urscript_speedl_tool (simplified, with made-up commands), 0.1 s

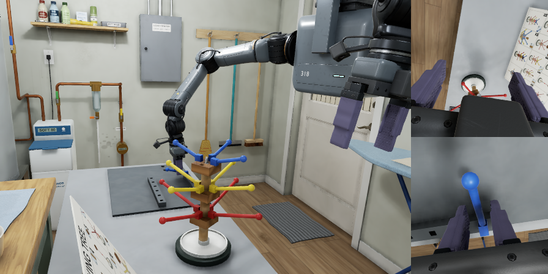R -106 496 1328, 8 100 3, -33 0 94, 32. L 257 117 476, -15 99 1, -90 -13 -41, 94. Base. Camera 550, 1 24 97, 100 -4 0

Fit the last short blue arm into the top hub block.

right: speedl(in_tool([0.000, 0.000, 0.000, 0.00, 0.00, 0.00]), a=5)
right: rq_move(167)
left: speedl(in_tool([0.000, 0.000, 0.000, 0.00, 0.00, 0.00]), a=5)
left: rq_move(0)
set_base([0.000, 0.000, 0.00])
